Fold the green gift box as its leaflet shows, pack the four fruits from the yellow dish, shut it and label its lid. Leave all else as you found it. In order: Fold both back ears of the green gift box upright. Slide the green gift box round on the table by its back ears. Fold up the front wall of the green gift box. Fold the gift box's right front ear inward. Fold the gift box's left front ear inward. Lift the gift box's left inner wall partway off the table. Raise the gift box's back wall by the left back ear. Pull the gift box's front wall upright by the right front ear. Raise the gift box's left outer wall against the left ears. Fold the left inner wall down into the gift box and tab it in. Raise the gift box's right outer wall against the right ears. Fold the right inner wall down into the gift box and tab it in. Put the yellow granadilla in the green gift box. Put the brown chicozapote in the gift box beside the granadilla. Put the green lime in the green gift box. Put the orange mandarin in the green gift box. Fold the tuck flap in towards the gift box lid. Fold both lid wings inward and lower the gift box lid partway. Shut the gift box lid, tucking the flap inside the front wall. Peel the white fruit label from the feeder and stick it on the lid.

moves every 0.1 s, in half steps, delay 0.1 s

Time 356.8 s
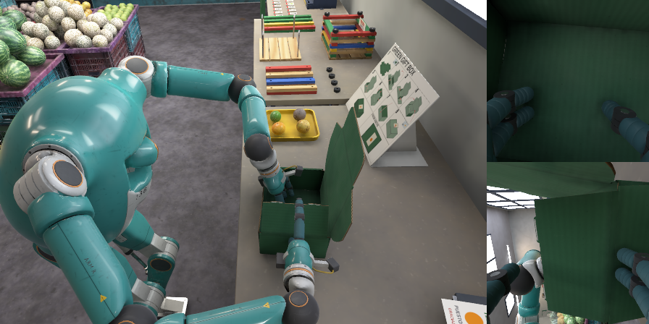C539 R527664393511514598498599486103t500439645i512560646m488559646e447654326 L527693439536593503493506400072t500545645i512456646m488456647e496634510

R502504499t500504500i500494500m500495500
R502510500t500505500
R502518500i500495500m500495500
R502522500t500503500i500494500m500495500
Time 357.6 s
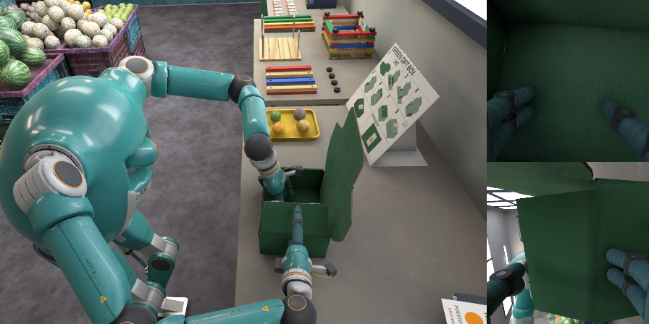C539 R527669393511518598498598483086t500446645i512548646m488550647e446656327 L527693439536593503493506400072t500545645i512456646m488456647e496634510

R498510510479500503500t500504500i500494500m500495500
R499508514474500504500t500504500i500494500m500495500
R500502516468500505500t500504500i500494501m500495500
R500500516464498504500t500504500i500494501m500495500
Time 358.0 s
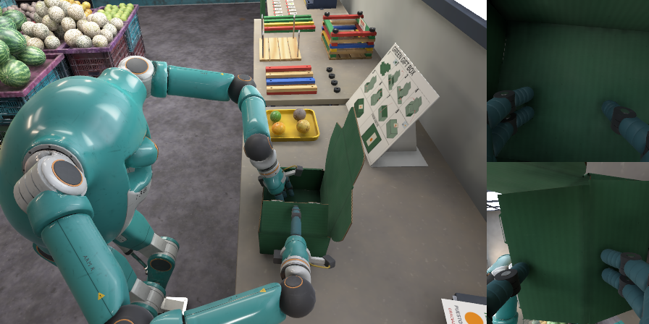C539 R526671395511536593496593465076t500450645i512542646m488544647e447651324 L527693439536593503493506400072t500545645i512456646m488456647e496634510

R500502516464498504500t500505500m500495500 Lt500504501
R503504515464500506500t500505500m500495500
R503506515462500505500t500505500i500495500m500495500
R503508513462500505500t500505500i500501500m500501500
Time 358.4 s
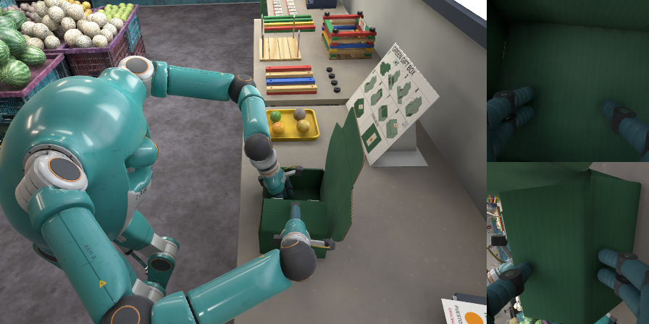C539 R526671397509560580493580440068t500454645i512540647m488539647e451641322 L527693439536593503493506400072t500545646i512456646m488456647e496634510

R503510513462500505500t500505500m500501500
R502514511462500505500t500505500
R502518509462500503500t500505500
R503520505462500503500t500505500
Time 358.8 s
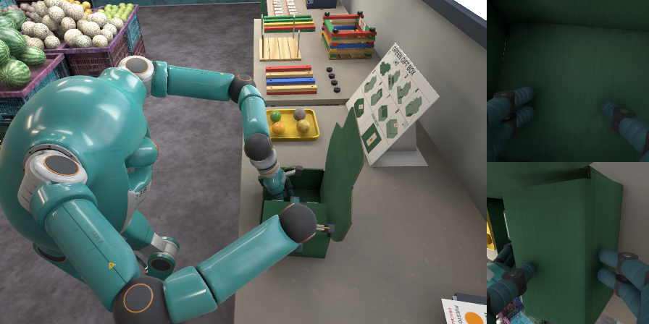C539 R526674399507580560491560421066t500457645i512541647m488540647e457632325 L527693439536593503493506400072t500545646i512456646m488456646e496634510

R503522503462500503500t500505500 Lt500503500
R503522503461500501500t500505500
R503524503461500501500t500505500
R505526503463500501500t500501500i500499500m500499500
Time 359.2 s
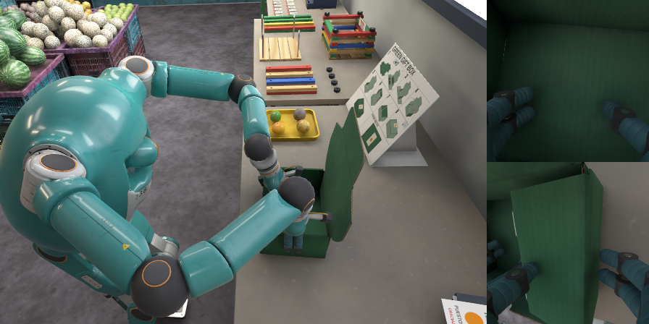C539 R526678399506593535490536407062t500461645i512541647m488540647e464626331 L527693439536593503493506400072t500545645i512456646m488456646e496634510

R506528501463502501500t500505500i500495500m500495500 Lm500504501
R504528501463502499500
R504528501463502499500t500506499i500495499m500495499
R504526499467502498500t500506499i500495499m500495499
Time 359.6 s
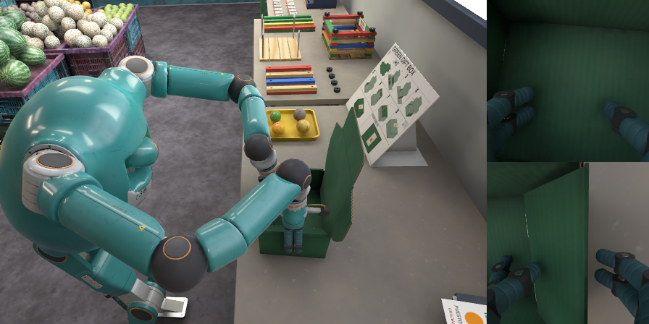C539 R527683399506600508489509401054t500465645i512537647m488536647e471623339 L527693439536593504493506400072t500545645i512456646m488456647e496634510

R503522497475502500500i500495500m500495500
R503516495t500504500i500496500m500496500 Lt500503501
R502508492498500500500t500504500i500496500m500496500
R502504490504498499500t500504500i500497500m500497500
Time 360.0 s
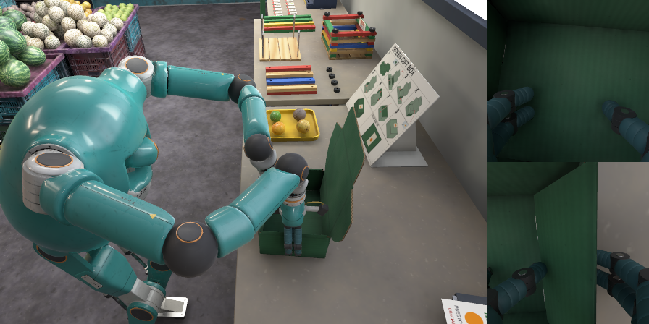C539 R527687398506600494488494401044t500470644i512532646m488531646e475623346 L527693439536593504493507400072t500545645i512456646m488456647e496634510

R502502490506498499500t500505500i500497500m500497500
R502500490508500500500i500497500m500497500
R500500490508500500500t500505499i500497500m500497500
R500500490508500500500t500506499i500497500m500497500 Lm500503500
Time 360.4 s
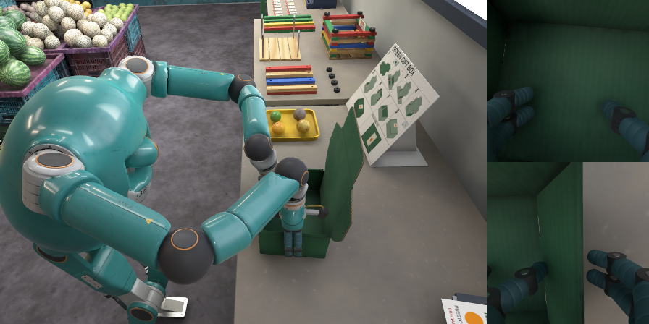C539 R527687397507600498489499401040t500471645i512528646m488527646e473623343 L527693439536593503493506400072t500545645i512456646m488456647e496634510

R502500490508500500500
Ri500498500m500498500
R501502494t500507499
hold
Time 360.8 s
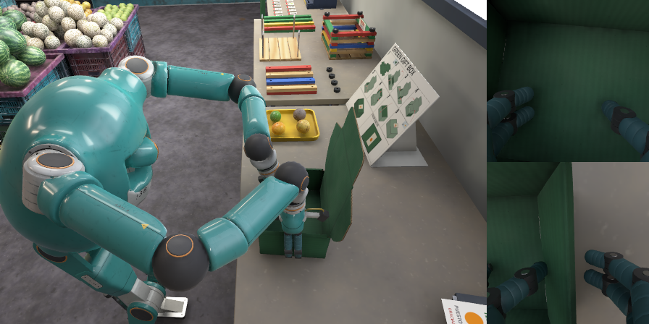C539 R527686396507600503489503401037t500471645i512526646m488524646e471624340 L527693439536593503493506400072t500545645i512456646m488456646e496634510

hold
hold
R501500494508500500500
R502498492517500498500
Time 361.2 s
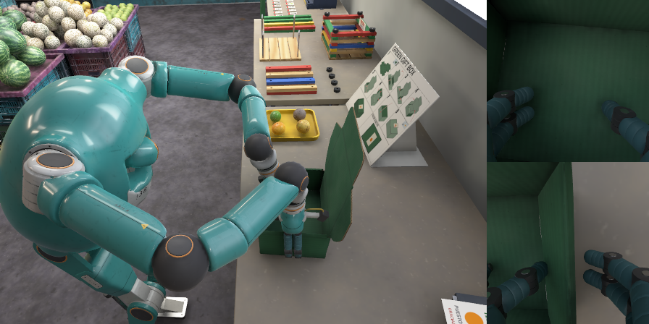C539 R527686396507600503489504401036t500471646i512525646m488524646e471624340 L527693439536593503493506400072t500545645i512456646m488456646e496634510

R502496492519498498500t500508498i500498499m500498499 Lm500503501
R502496492517498498500t500509498i500497500m500497500
R503498495511500498500t500510498i500497500m500497500 Lt500503501
Rt500510498i500496500m500496500
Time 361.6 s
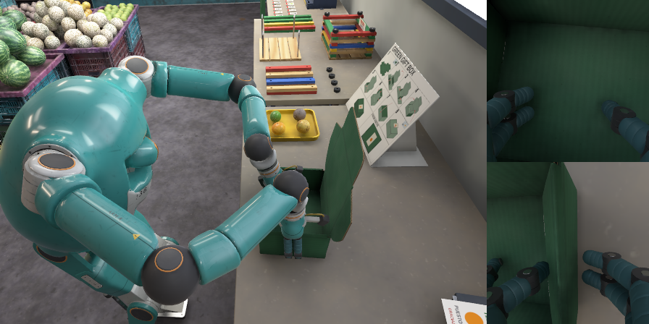C539 R527685396509598516490517402032t500473645i512523646m488522646e468625335 L527693439536593503493506400072t500545646i512456646m488456647e496634510

R503502495502500500500t500511497i500496499m500496499
Rt500512497i500495499m500495499
Rt500513496i500495499m500495499
Rt500514496i500495499m500495499 Lt500502500
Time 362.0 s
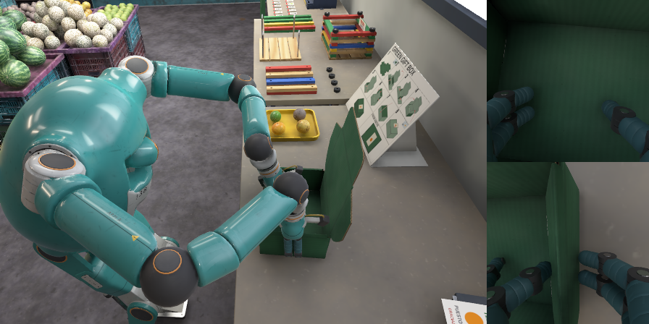C539 R527686396509598517490518402024t500476645i512518645m488517645e467625335 L527693439536593503493506400072t500546646i512456646m488456647e496634510

Rt500515496i500495499m500495499
R501500494t500515495i500495499m500495499 Lm500502500
Rt500516494i500494498m500494498
Rt500517494i500493498m500492498 Lt500502500i500499500m500501500
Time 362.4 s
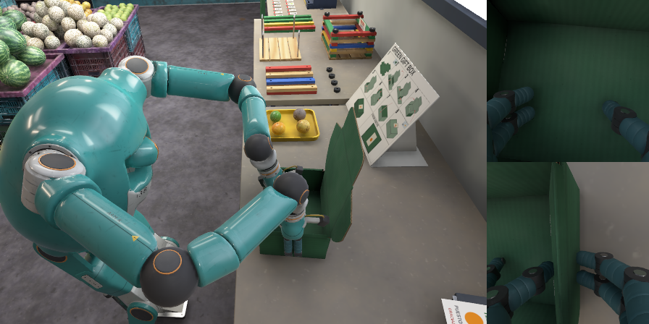C539 R527686396509598517490518402020t500479645i512516645m488515645e467625335 L527693438536593503493506400072t500546645i512456646m488457647e496634510

Rt500518494 L499496504t500504500i500497500m500499500
Rt500518493i500492497m500491497 L500456502503498503500m500498501
Rt500519493i500491497m500490497 L500430498496494507500
Rt500519492i500490497m500489496 L501438496488486518500t500499500m500498500
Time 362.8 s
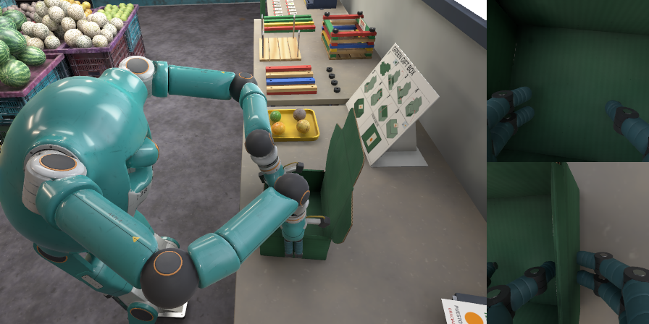C539 R527686395509598516490517402017t500481645i512515645m488515645e467625334 L527687438534594504494507400077t500549645i512454646m488455647e496632510

Rt500519492i500489497m500488496 L501460496482480524500
Rt500520492i500488496m500487496 L501470494479478526500
L501474494479478526500
Rt500521490i500487495m500486495 L501474494479480526500
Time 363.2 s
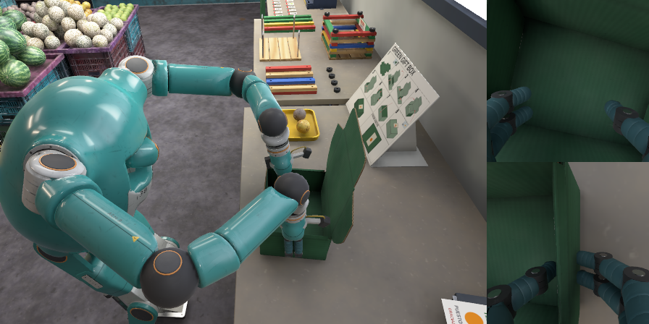C539 R527686395509598516490517402016t500482645i512515645m488515645e467625334 L527679437517598495509493401077t500548645i512453646m488454647e497629511

L503474495479480526500
Rt500522489i500486494m500485494 L504478493479480526500
L504482493479478526500
Rt500523488i500485494m500484493 L502484492479478526500
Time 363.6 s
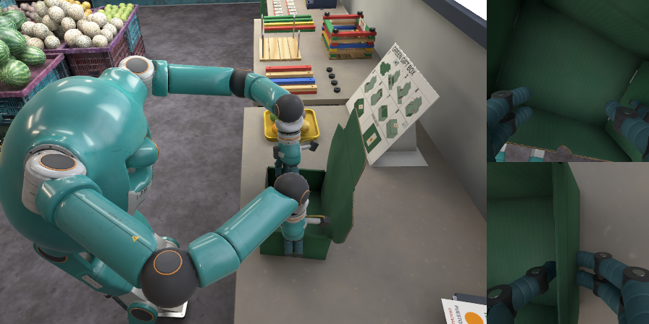C539 R527686395509598517490517402015t500482645i512515644m488514645e467625334 L527673435500598481527482405077t500548645i512453646m488454647e496629512

L504486491479480526500
Rt500524487i500485494 L504488491479480526500
L502490490479478526500
Rt500525487i500484494m500484494 L504492491480480524500
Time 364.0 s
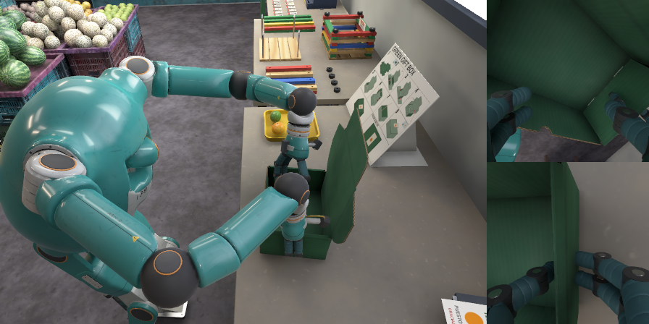C539 R527686395509598517490517402013t500483645i512513644m488513644e467625334 L528670433486593465546475415077t500548645i512453646m488454647e496632513

Rt500526487i500484494m500483494 L504492491480480524500
Rt500527486i500483493m500483493 L502492490481480526500
L503492488479478526500
L503494488479478526500
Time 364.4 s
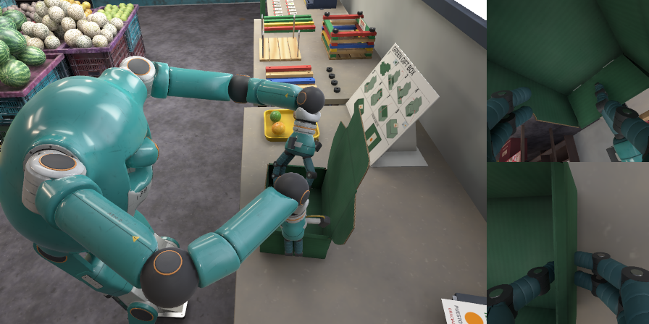C539 R527686395509598517490517402009t500485644i512512644m488511643e467625334 L528667430475581447566474429077t500548645i512453646m488454647e494637515

L504492491479478526500
L504492491479480526500
Rt500525486i500485494m500486495 L502492490480480524500
L502494490480478524500
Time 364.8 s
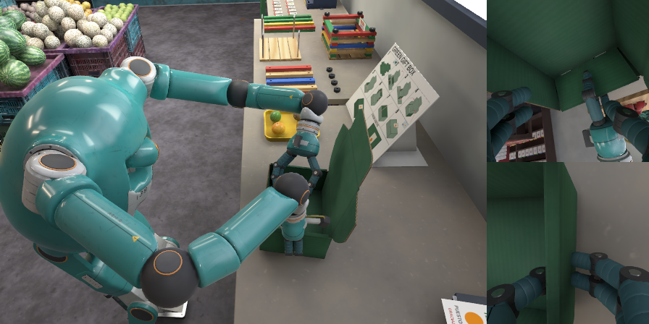C539 R527686395509598517490517402005t500487644i512510643m488509642e467625334 L529665427471568433579477443077t500548645i512453646m488454647e493641516

L502494490479478526500
L501496488479480526500
L500500484479480526500
L498506481479478526500
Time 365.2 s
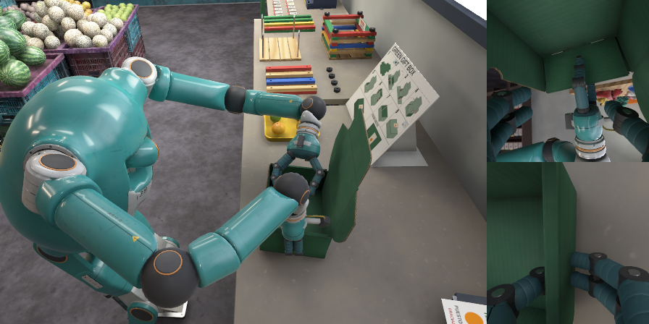C539 R527686395509598517490517402005t500486644i512509643m488508642e467625334 L529664425472552420590486459077t500548645i512453646m488454647e490647518

L497508477478478525500
L498512475480480524500
L498516473480478524500
Rt500526485i500487495m500487496 L496518472479478526500
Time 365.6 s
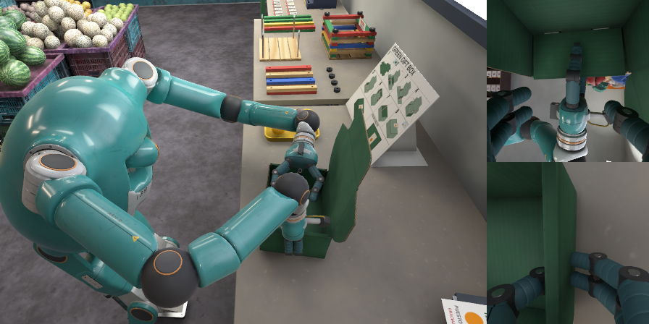C539 R527686395509598517490517402005t500486644i512509643m488508642e467625334 L529666419477534409597499476077t500548645i512453646m488454647e485657518

L493518468479480526500
L493516459480480522500
L492514438486484517500e478540462
L491510418
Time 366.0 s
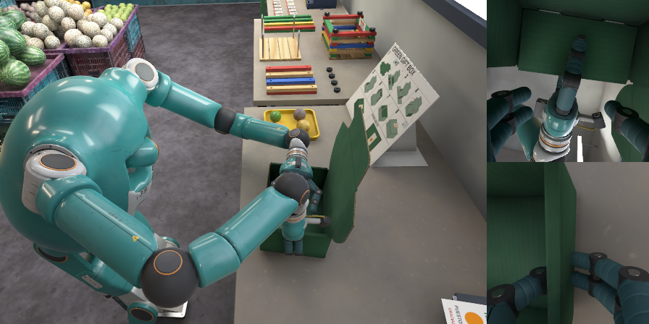C539 R527686395509598516490517402005t500486644i512509643m488508643e467625334 L528669411488517402599514490077t500548645i512453646m488454647e479667516

L491510418
L492514437500500500500
R500500500 L496520466
L498526489
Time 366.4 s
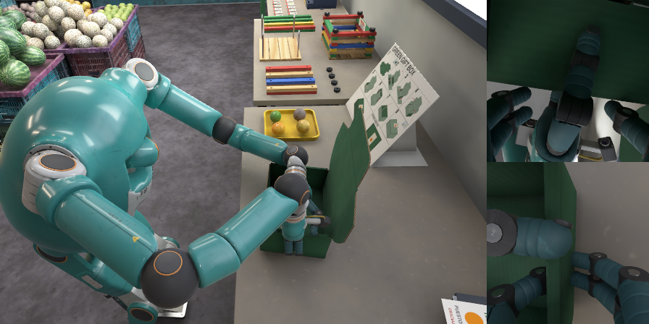C539 R527686395509598516490517402005t500486644i512509643m488508643e467625334 L526672395489515402598516491077t500548645i512453646m488454647e479669503

L501522502
hold
hold
L501512502
L501516504
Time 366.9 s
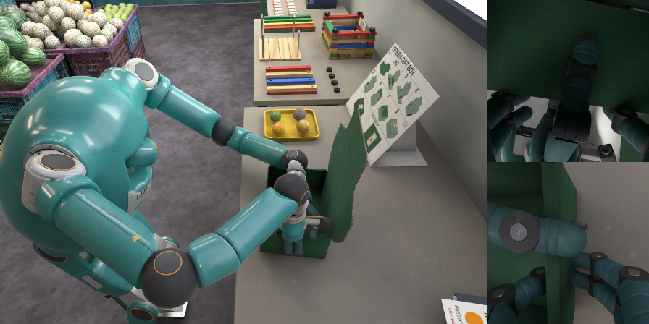C539 R527686395509598516490517402005t500487644i512510643m488509643e467625334 L526673395489515402599514491075t500546645i512453646m488454647e478670503

Rt500524486i500488495m500488495 L501520504t500502500
Rt500523487 L501522504t500503500
L501526504
Rt500522488i500489496m500489496 L501530504t500504500
